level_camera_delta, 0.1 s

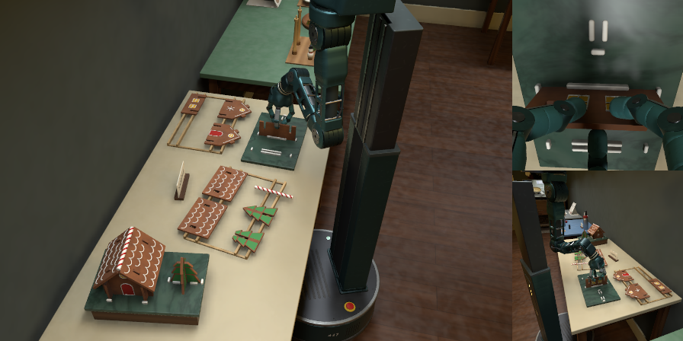R 87 1199 1584, -5 100 -6, 72 0 -70, 26, tips 0 -21 152, 18 11 153, -19 11 152. Base. Camera 1284, 0 68 74, 100 0 0

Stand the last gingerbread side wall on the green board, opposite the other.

R500498500500500500499t500500500i500500500m501500500 B500500500
